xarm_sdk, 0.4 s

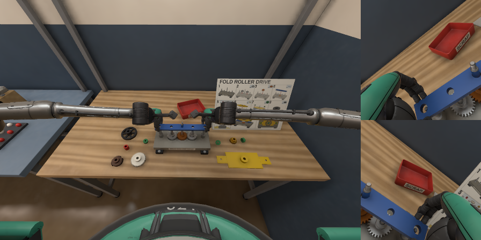R 465 -124 139, 0 6 -100, 100 1 0, 31, tips 15 21 124, 24 68 125, 6 67 125, -10 43 56, -22 42 51. L 465 107 138, 1 -2 -100, -100 1 -1, 31, tips 15 -24 124, 23 -70 125, 7 -70 125, -10 -43 56, -22 -42 51. Base. Head 0 47. Camera 90 0 605, 66 0 -75, 0 -100 0
right.set_servo_cartesian([464.7, -124.1, 138.5, 179.9, -3.3, 90.6])
right.set_gripper_position(274)
right.move_thumb(14.8, 21.5, 124.3)
right.move_index(23.7, 67.6, 125.2)
right.move_middle(6.2, 67.3, 124.9)
right.move_ring(-9.7, 43.2, 55.7)
right.move_little(-22.0, 41.7, 50.5)
left.set_servo_cartesian([465.2, 106.6, 138.4, -179.4, -1.3, -90.5])
left.set_gripper_position(275)
left.move_thumb(15.1, -23.9, 123.9)
left.move_index(23.3, -69.9, 125.2)
left.move_middle(6.7, -70.1, 125.1)
left.move_ring(-10.1, -43.5, 55.7)
left.move_little(-22.1, -42.1, 50.7)
base.move(0.0, 0.0, 0.0)
head.move(0.0, 47.1)

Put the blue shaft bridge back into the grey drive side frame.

right.set_servo_cartesian([464.4, -124.4, 121.6, 179.8, -3.3, 90.6])
right.set_gripper_position(143)
right.move_thumb(16.1, 38.4, 120.3)
right.move_index(22.7, 59.2, 123.1)
right.move_middle(5.4, 59.2, 122.5)
right.move_ring(-9.8, 43.4, 55.6)
right.move_little(-21.4, 40.9, 51.2)
left.set_servo_cartesian([465.0, 106.4, 121.8, -179.3, -1.3, -90.5])
left.set_gripper_position(143)
left.move_thumb(17.1, -39.9, 119.9)
left.move_index(22.6, -62.3, 123.9)
left.move_middle(6.3, -62.4, 122.8)
left.move_ring(-10.2, -43.7, 55.6)
left.move_little(-21.7, -42.1, 50.7)
base.move(0.0, 0.1, 0.0)
head.move(0.0, 46.9)
